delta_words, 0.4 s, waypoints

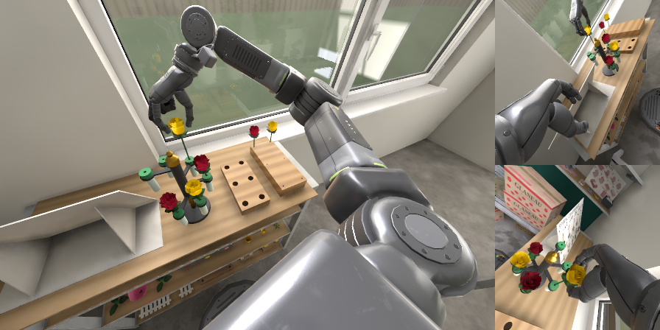R -191 252 387, -2 100 -3, -90 -3 -43, 41, tips 15 18 124, 24 73 126, 6 74 125, -10 41 61, -21 41 55. L -428 187 10, 0 100 0, -17 0 -99, 46, tips 15 -16 124, 24 -77 125, 6 -78 125, -10 -40 66, -21 -39 59. Base. Head -35 47. Camera 589, 0 73 69, 100 0 0

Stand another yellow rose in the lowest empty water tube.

R right 1 down 43 away 1 tipnear 1 close 15t500504500i500499500m500498499r500500500l500500500 L right 0 open 1t500500500i500500500m500500500r500500500l500500500 B500500500
